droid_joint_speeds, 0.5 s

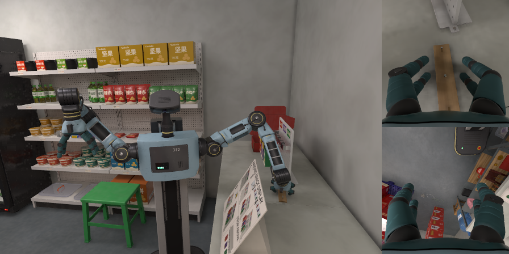R joints 19 138 11 98 -37 110 104, 303 -365 397, 0 0 -100, 0 100 0, 112, tips 19 -66 131, 19 66 131, -19 66 131, -19 -66 131. L joints 0 122 -49 111 -93 77 65, 151 617 30, -59 40 -70, 56 83 0, 60, tips 18 38 131, 19 -38 131, -19 -38 131, -19 38 131. Torso joints 640. Base. Camera 1211 -24 701, -96 12 -25, 14 99 -4

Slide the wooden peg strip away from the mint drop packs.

[0.00, 0.00, 0.00, 0.00, 0.00, 0.00, 0.00, 0.00, 0.000, 0.000, 0.000, 0.000, 0.000, 0.000, 0.000, 0.000, 0.000, 0.000, 0.000, 0.000, -0.01, -0.01, 0.01, -0.01, 0.00, 0.00, 0.00, 0.47, 0.000, 0.000, 0.000, 0.000, 0.000, 0.000, 0.000, 0.000, 0.000, 0.000, 0.000, 0.000, 0.000, 0.000, 0.000, 0.000]
